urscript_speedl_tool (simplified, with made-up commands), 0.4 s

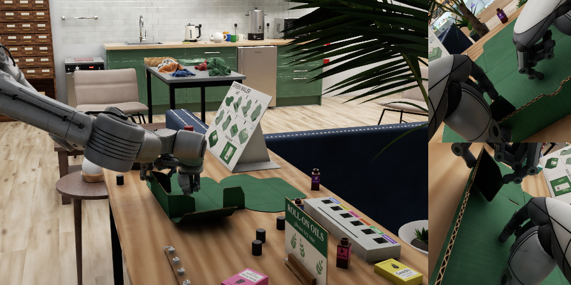R -84 557 1415, 1 100 3, -5 -3 100, 47, tips 11 2 127, 17 84 131, 7 47 80, -11 44 71. L -170 514 1503, 13 99 5, -94 14 -32, 30, tips 14 -19 123, 16 -82 124, 7 -47 80, -11 -43 71. Base. Camera 571, 0 26 97, 100 1 0

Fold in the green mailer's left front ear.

right: speedl(in_tool([0.000, 0.001, -0.002, 0.00, 0.00, 0.00]), a=5)
right: rq_move(101)
right: set_thumb([0.000, 0.000, 0.000])
right: set_index([-0.001, 0.009, -0.005])
right: set_middle([0.000, 0.000, 0.000])
right: set_ring([0.000, 0.000, 0.000])
left: speedl(in_tool([-0.002, -0.005, -0.030, 0.00, 0.00, 0.00]), a=5)
left: rq_move(190)
left: set_thumb([0.003, 0.000, 0.000])
left: set_index([0.000, 0.000, 0.000])
left: set_middle([0.000, 0.000, 0.000])
left: set_ring([0.000, 0.000, 0.000])
set_base([0.000, 0.000, 0.000])
